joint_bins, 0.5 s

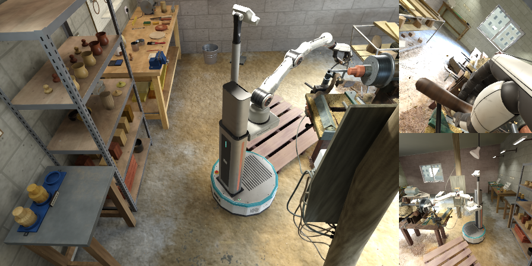R joints -9 54 42 -61 53 42, 964 19 271, 25 -22 -94, 86 -41 32, 26, tips 21 38 176, 29 86 177, 6 85 178, -17 81 172, -39 83 155. Torso joints 574. Base. Camera -965 -942 1387, 33 61 -72, 85 -53 -5

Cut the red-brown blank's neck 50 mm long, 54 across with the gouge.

128 128 128 128 128 128 20 128 128 128 128 128 128 128 128 128 128 128 128 128 128 128 128 128 128 128
